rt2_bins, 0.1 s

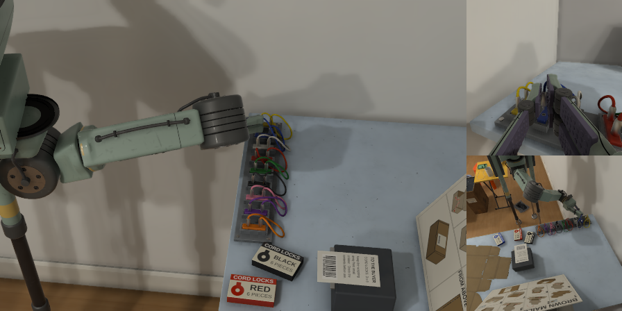R 688 288 63, 99 17 0, 17 -99 0, 7. Base. Camera 507 -970 1015, 8 76 -64, 100 -10 0

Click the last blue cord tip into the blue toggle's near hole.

0 128 128 125 128 128 128 254 128 128 128
